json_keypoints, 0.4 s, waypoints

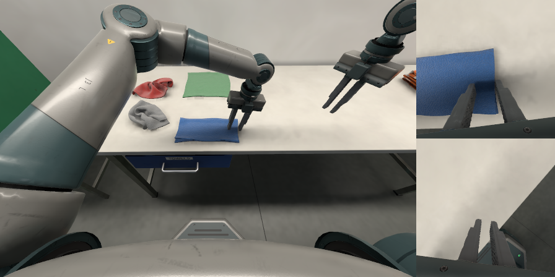R 531 -450 960, 0 0 -100, -87 -50 0, 18. L 554 -122 829, 0 14 -99, 0 -99 -14, 40. Base. Head 0 52. Camera 130 -3 1290, 61 0 -79, 0 -100 0
{"right": {"points": [530.9, -450.0, 1079.7, 547.1, -440.7, 959.6, 514.2, -459.7, 959.7]}, "left": {"points": [554.3, -138.9, 947.7, 554.0, -152.1, 824.8, 554.1, -92.7, 833.0]}, "base": [0.0, 0.0, 0.000], "head": [0.000, 0.907]}

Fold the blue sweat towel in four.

{"right": {"points": [530.7, -449.8, 1080.0, 546.9, -440.5, 960.0, 514.0, -459.5, 960.1]}, "left": {"points": [554.3, -138.8, 931.5, 554.0, -153.5, 808.3, 554.0, -91.3, 816.9]}}
